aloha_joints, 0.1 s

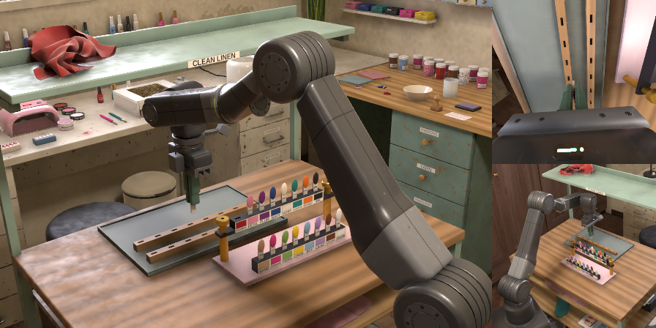R joints -28 48 56 0 75 101, 644 238 98, 0 0 -100, -96 -29 0, 5. Torso joints 406. Base. Camera -573 523 706, 87 -29 -39, -33 -94 -3
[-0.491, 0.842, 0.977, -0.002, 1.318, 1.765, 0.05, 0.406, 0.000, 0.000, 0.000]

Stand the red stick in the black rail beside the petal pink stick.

[-0.496, 0.744, 1.093, -0.002, 1.301, 1.778, 0.00, 0.406, 0.000, 0.000, 0.000]
